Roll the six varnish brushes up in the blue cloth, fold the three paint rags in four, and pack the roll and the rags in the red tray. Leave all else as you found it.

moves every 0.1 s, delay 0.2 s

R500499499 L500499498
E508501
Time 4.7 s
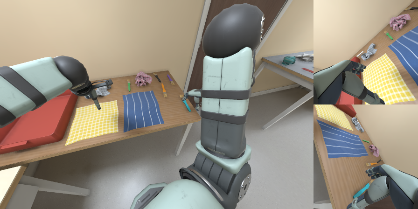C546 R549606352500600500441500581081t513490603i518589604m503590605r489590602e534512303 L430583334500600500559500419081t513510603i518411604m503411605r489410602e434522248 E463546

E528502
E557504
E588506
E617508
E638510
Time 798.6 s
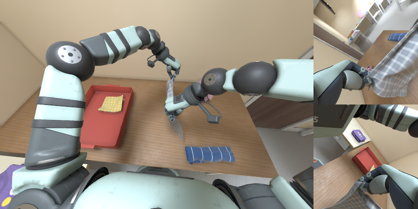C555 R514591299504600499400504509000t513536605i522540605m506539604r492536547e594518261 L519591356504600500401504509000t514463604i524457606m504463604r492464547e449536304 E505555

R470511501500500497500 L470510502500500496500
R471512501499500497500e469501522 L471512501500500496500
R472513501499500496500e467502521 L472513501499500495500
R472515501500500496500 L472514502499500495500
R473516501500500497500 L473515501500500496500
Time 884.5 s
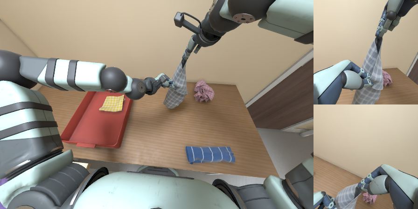C555 R528555344471595511535500594000t510537604i518535603m505544605r492537547e576508262 L520584333582557503504500400000t511467606i518459605m506460606r492466550e416537297 E505555

Lr500499499
Lr500499499
hold
Lr500499499
hold
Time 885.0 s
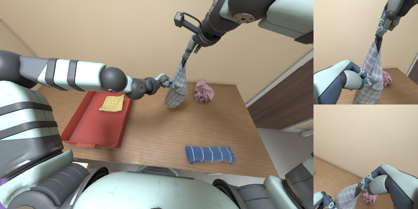C555 R528555344471595511535500594000t510537604i518535603m505544605r492537547e576508262 L520584333582557503504500400000t511467606i518459605m506460606r492465548e416537297 E505555

hold
hold
hold
hold
hold
hold
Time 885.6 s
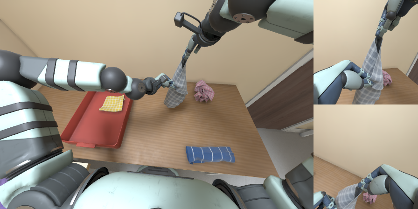C555 R528555344471595511535500594000t510537604i518535603m505544605r492537547e576508262 L520584333582557503504500400000t511467606i518459605m506460606r492464547e416537297 E505555

R502501497500497499500 L494495499501503504500
R504502495500494499500 L489491499501506509500
R505503493500492499500 L486488499501507511500
R505503492500491499500 L486488499502507511500
R505504493500491498500 L487487499502508511500
R505504493499491498500 L487487499501509512500
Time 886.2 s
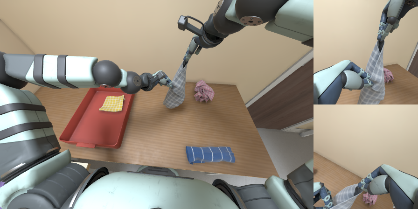C555 R530556342471595508527500596000t509537604i518535603m505544605r492537547e580509261 L515581333575566498497501400000t511467606i518459605m506460606r492464547e413534293 E505555

R503504493499490498500 L488487500501509513500
R503504492500489499500 L489488499502509514500
R502505491500489499500 L491487497502510514500
R502505491500490499500 L494487496502511513500
R501504491501490499500 L495487496503512512500
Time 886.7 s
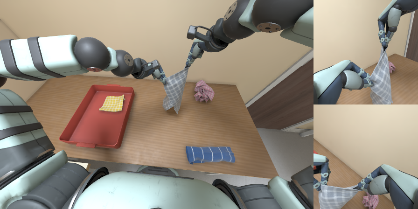C555 R532559339473596502509500600000t509537604i518535603m505544605r492537547e587512260 L508575333557582490480501402000t511467606i518459605m506461606r492464547e412528288 E505555

R500504491502491500500 L495487496504513512500
R500505491503491501500 L495487496504514512500
R500505490503491501500 L496487495504514511500
R500505490502491500500 L497487494504514511500
R500505490502491500500 L497487494504514512500e513490497
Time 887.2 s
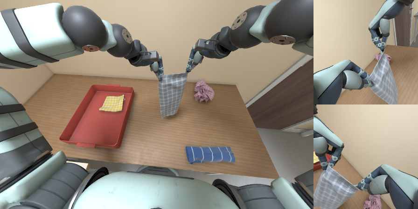C555 R532562334474596500490497599000t510537604i518535603m505544605r492537547e594515258 L504568331533593484457500410000t511467606i518459605m506461606r492464547e416521284 E505555

R500506489502491500500 L497488494504515512500i498513494
R501506489502491500500 L498489494504515512500
R501506490503490501500 L499489494505514511500
R501506490503490502500 L500489494505514510500
R500507490503490503500 L500490495505514510500
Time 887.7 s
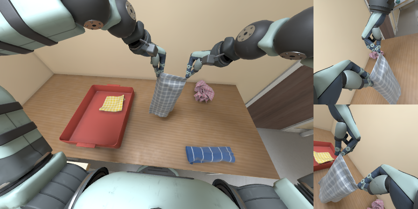C555 R531565329473596499473493596000t510538604i518535603m505544606r492537547e600519256 L503562328507599486435494424000t512466606i519456606m506460606r492464547e423515281 E505555

R499507490502490503500 L499491495505513510500
R498507490502491503500 L499492495506513509500
R497508490503491504500 L499492495506513509500
R496508490502491504500 L499492495505512508500
R497508491502491503500 L499492496505512508500
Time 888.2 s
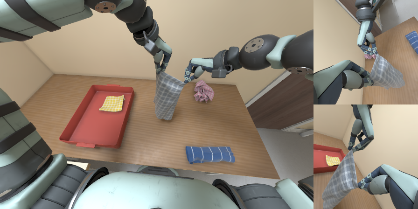C555 R529568324467594500456485588000t510539604i518537604m506545606r492537547e607526254 L503557326486599496419486443000t513465606i520454607m506461606r492464547e431509276 E505555

R496508492502491503500 L499493496505511508500
R495508492502492503500 L500494496505511507500
R495508492502493503500m499489494 L500494496505510507500
R496507492501493502500 L500494497504509506500
R498505495 L499495498502506503500
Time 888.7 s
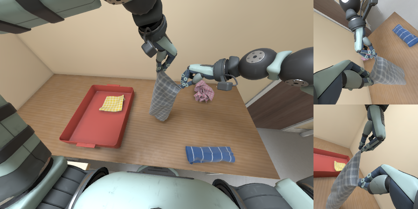C555 R526570320460592498443476579000t511541603i518537604m505546606r492537547e612532254 L503554324472595510411478460000t513465606i520454607m506461606r492464547e437505271 E505555

R499504498500499500500
Re501505503
hold
R501504498
hold
